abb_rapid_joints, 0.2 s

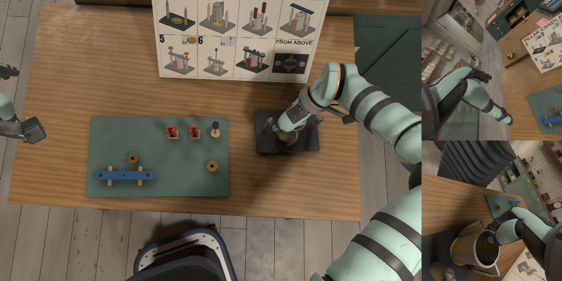R joints 63 85 -93 84 -60 73 44, 384 -424 961, 6 -5 -100, -20 98 -6, 0, tips 12 32 105, 18 45 106, 3 45 105. L joints 128 49 -87 95 123 -95 103, 467 30 1350, 0 0 -100, -100 0 0, 81, tips 13 10 103, 18 -89 104, 3 -90 105. Torso joints 358. Base. Camera 226 -174 1829, 21 -7 -98, -32 -95 0
T_ROB_R: MoveAbsJ [62.9,85.0,-92.6,83.6,-60.1,72.8,44.5], vmax, fine, tool0;
T_ROB_R: g_MoveTo 0.1;
T_ROB_R: Set_thumb [12.5,32.3,104.7];
T_ROB_R: Set_index [18.0,44.9,106.1];
T_ROB_R: Set_middle [3.3,45.0,105.4];
T_ROB_L: MoveAbsJ [128.1,48.7,-87.4,95.1,123.3,-95.5,103.1], vmax, fine, tool0;
T_ROB_L: g_MoveTo 80.6;
T_ROB_L: Set_thumb [12.7,10.3,103.3];
T_ROB_L: Set_index [17.8,-89.0,104.3];
T_ROB_L: Set_middle [3.4,-89.5,105.2];
Set_torso [357.9];
Set_base [0.0,0.0,0.0];

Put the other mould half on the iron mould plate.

T_ROB_R: MoveAbsJ [62.8,85.0,-92.6,83.5,-60.0,72.8,44.4], vmax, fine, tool0;
T_ROB_R: g_MoveTo 4.6;
T_ROB_R: Set_thumb [12.5,30.3,104.7];
T_ROB_R: Set_index [18.0,48.0,106.1];
T_ROB_R: Set_middle [3.3,48.1,105.4];
Set_base [0.1,0.0,0.0];
